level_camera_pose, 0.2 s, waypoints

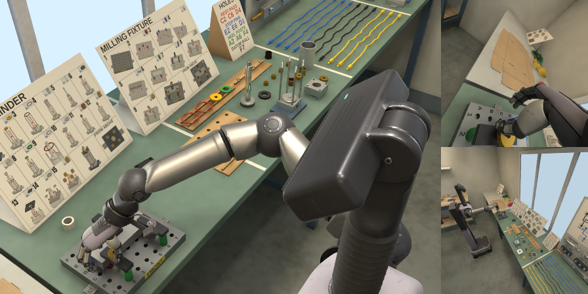R -255 884 665, 0 100 0, -90 0 -43, 38, tips 18 13 105, 20 63 105, 5 63 105, -8 34 55. Base. Camera 1819, 0 65 76, 100 1 0
R436721416500600500410500457038t500500500i500500500m500500500r500500500 B500500500

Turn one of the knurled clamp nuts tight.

R433721418500600500410500457029t498509499
